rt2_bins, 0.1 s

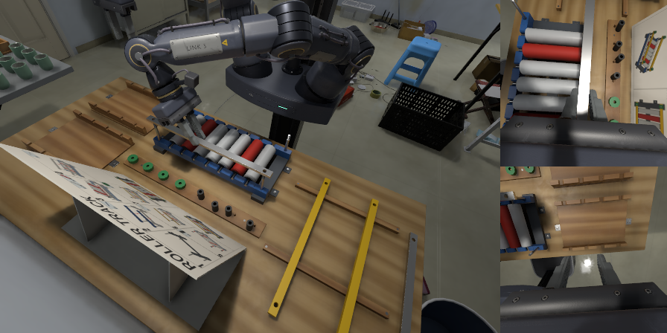R 423 -384 1062, 0 0 -100, 3 -100 0, 45. L 545 -42 932, -1 50 -87, 100 2 0, 17. Camera 878 279 1372, -57 -27 -77, -50 86 7

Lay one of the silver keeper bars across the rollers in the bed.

0 128 128 128 128 128 128 151 128 128 126 128 128 128 255
